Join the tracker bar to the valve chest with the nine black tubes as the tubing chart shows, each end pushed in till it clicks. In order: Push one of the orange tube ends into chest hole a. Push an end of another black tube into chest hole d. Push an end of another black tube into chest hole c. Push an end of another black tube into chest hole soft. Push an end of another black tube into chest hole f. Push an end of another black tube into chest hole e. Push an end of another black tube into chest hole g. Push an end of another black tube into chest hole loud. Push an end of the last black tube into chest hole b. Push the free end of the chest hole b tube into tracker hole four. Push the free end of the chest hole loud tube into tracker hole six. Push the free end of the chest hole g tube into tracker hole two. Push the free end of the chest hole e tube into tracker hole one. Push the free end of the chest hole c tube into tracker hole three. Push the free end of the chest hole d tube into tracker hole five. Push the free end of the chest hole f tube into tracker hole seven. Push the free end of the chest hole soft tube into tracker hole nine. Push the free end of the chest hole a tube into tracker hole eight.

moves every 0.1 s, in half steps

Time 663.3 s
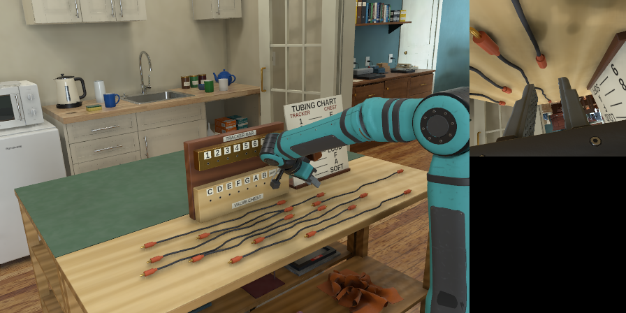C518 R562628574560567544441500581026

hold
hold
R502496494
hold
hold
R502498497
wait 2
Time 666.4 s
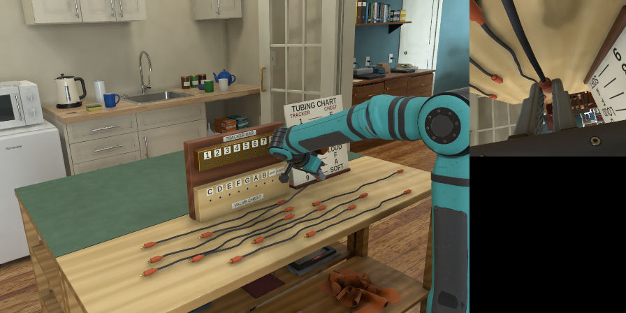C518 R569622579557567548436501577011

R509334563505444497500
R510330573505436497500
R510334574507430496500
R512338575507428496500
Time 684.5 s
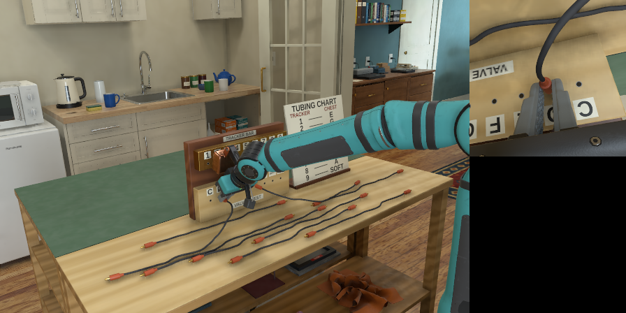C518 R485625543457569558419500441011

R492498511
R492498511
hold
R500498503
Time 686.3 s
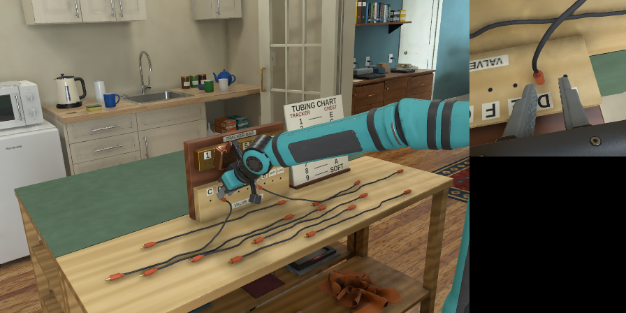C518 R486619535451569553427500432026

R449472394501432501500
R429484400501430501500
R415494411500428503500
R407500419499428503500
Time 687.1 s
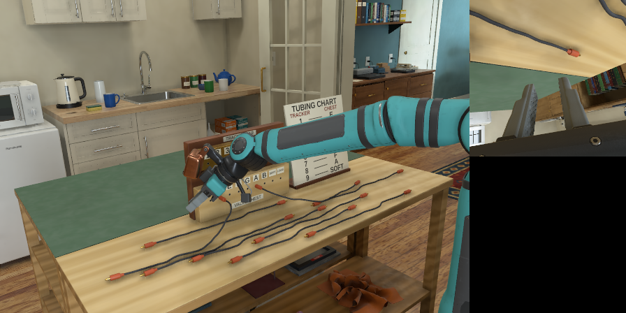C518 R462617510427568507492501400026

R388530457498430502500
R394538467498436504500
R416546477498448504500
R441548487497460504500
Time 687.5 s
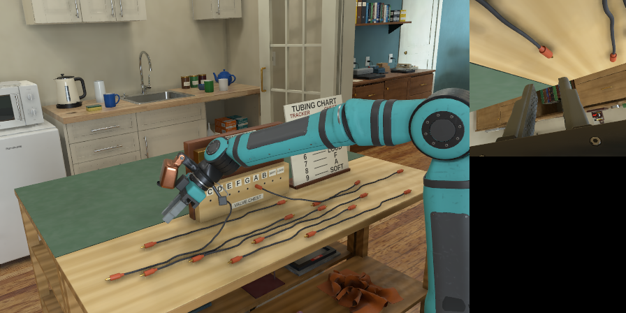C518 R445623504429568482526501403026

R469540494
hold
R496510499
R501502498500498500500
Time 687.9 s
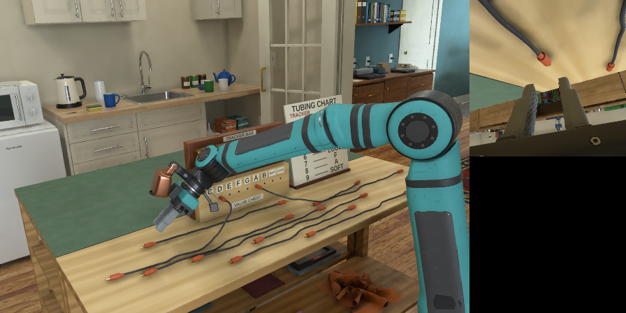C518 R441628503430567474535500406026

hold
hold
hold
R484524492500498500503
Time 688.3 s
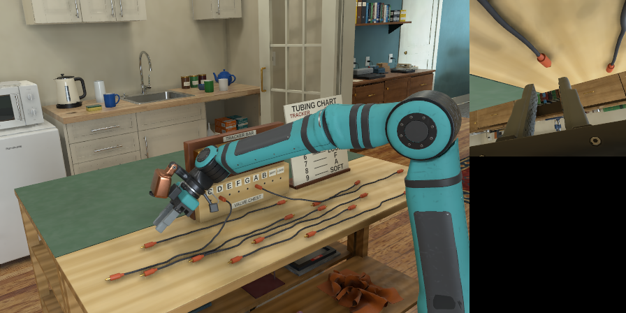C518 R441628503431567473536500407026

R469548486500494500500
R460562482
R463556485500494500500
R477536488
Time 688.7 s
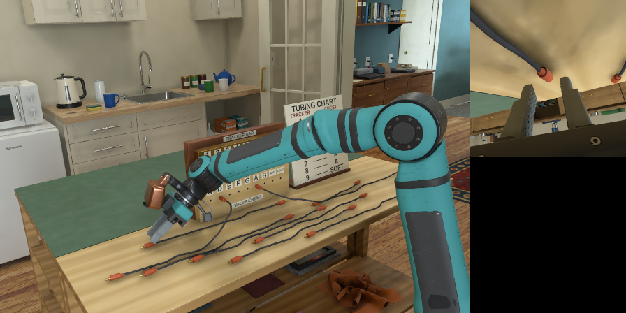C518 R435636502432567471538500408029

R488522493
hold
hold
hold
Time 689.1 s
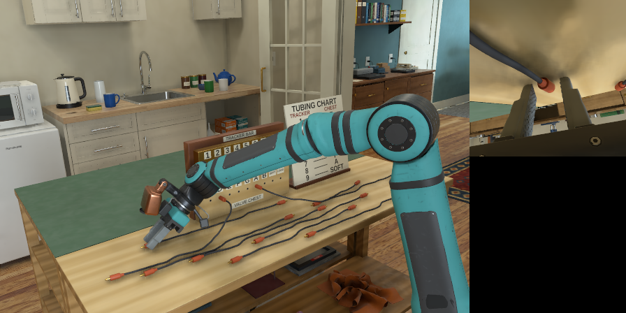C518 R434639501432567471539500408029

hold
R503498499500500500471
hold
hold
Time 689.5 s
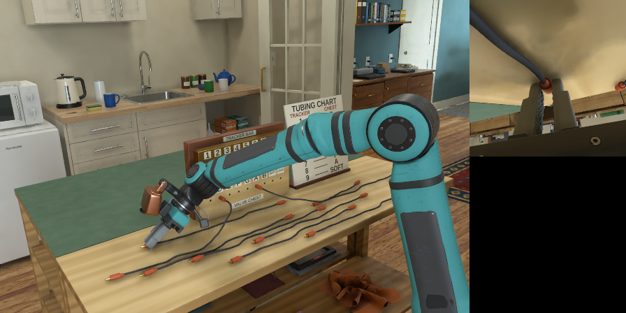C518 R434639501432567471539500408012

hold
R501496498
R501492498
R503484497
R503464497
R505438498499504502500
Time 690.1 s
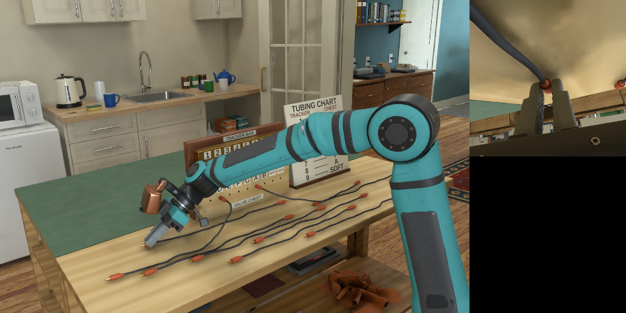C518 R434639501432567471539500408011

R497402501500514504500
R489370506500526506500
R477344510499538508500
R467328516498548512500
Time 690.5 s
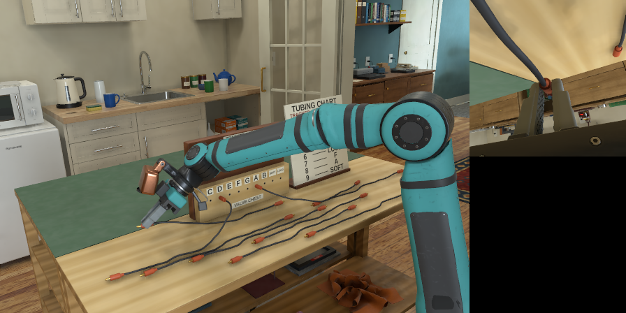C518 R432621502428566478529500404011

R459320519498556514500
R452316519500560516500
R448320520501562516500
R446324518503564518500
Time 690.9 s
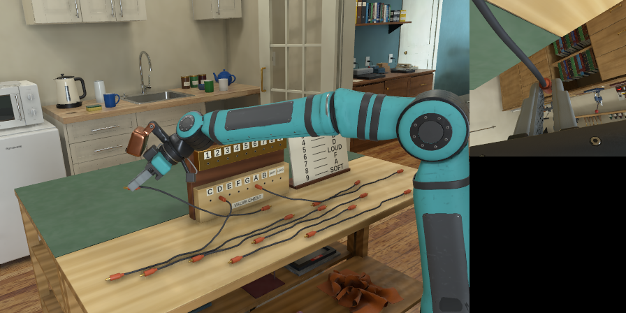C518 R425594505421561500500500400011

R446334516504564518500
R445340511504562518500
R444344506505560517500
R439344504506560515500
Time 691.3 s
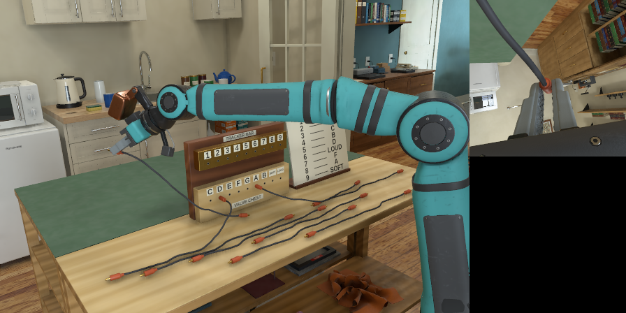C518 R417570507421554527467500405011

R436342499509560514500
R435336496510560513500
R435336494512560514500
R442334494510556512500
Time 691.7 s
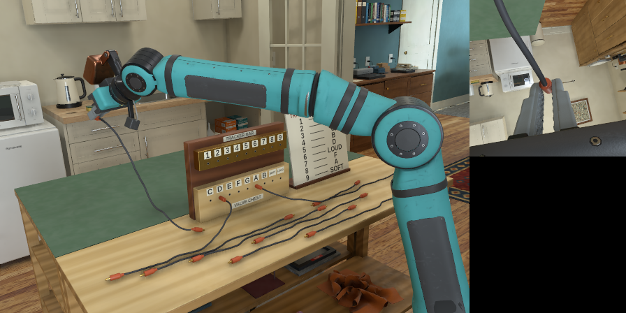C518 R406546507430548553440500420011

R452338496510550510500
R473352497508542509500
R503386497506534506500
R544460499501522501500
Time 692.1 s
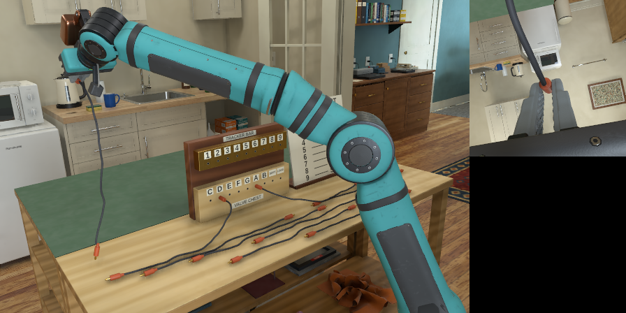C518 R400523507443543570423500437011

R579534498498512496500
R604592499493506492500
R617618500489502492500
R619632503487500491500
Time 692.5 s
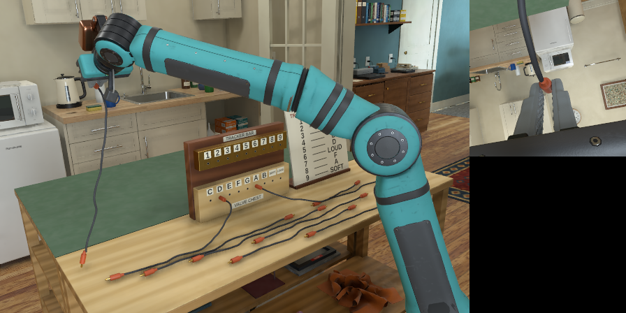C518 R413532507447545572419500441011

R624636506485500489500
R630636508484500488500
R633634508482500487500
R633632511482500487500
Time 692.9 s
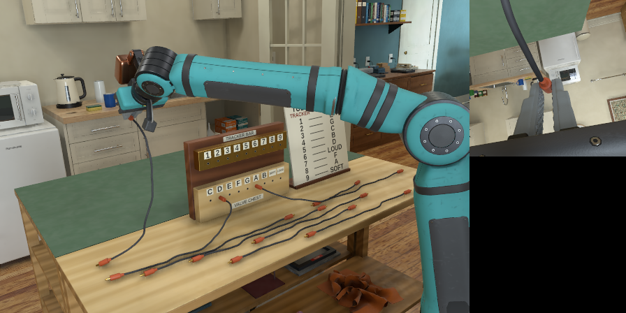C518 R432553508450553568419500441011

R634632514484500488500
R634632517484500488500
R633632518486500489500
R631632522487500488500
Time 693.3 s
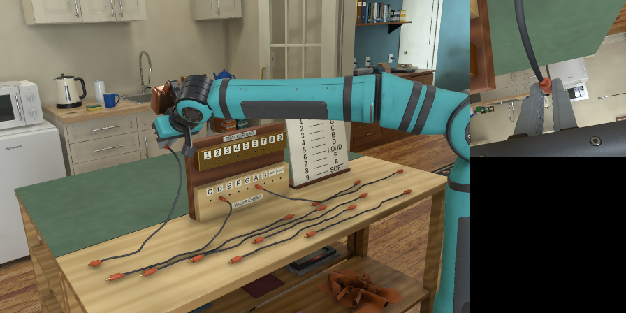C518 R450571511452560564420500440011

R628634525488502489500
R623636532
R617638537494502495500
R605640547
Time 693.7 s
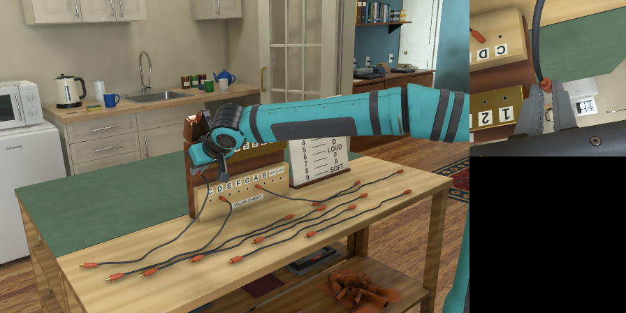C518 R471595516456566561419500441011

R587642557
R560634566
R533618571
R508590568
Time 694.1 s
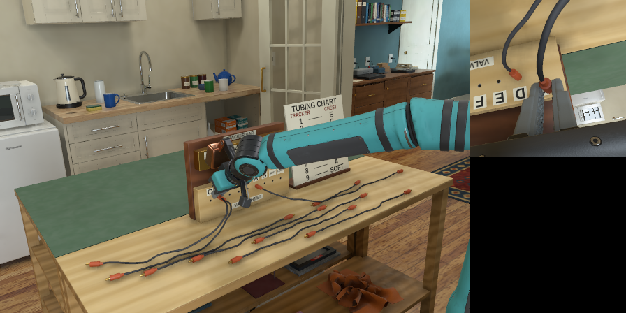C518 R482616525456567560419500441011

R492562556
R490534537
hold
R498502506
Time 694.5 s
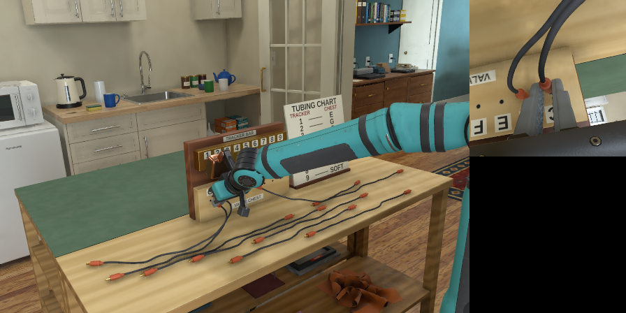C518 R481625533456567560419500441011

hold
hold
R500498500
R499498504
R497498508
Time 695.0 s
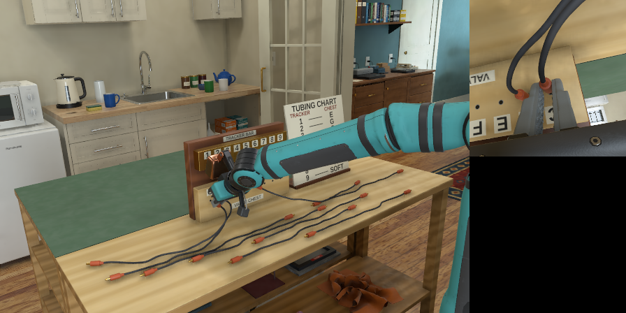C518 R481625533456567560419500441011

R495498511
R495498511
R495496511
R495496511
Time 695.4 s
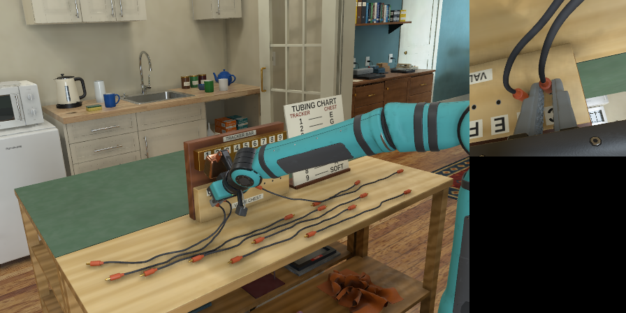C518 R479625535456567560419500441011

R493496513
R493496513
R493496513
R492496511
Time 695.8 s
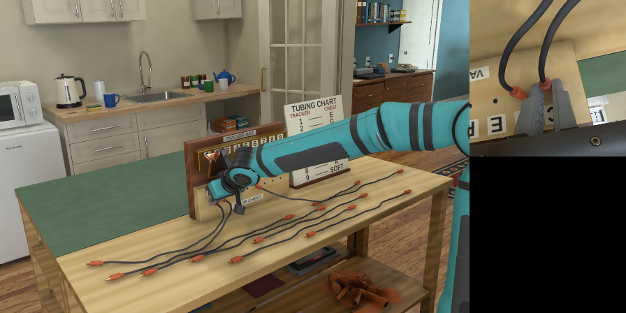C518 R478625537456567560419500441011

R491498513
R491498513
R493498513
hold
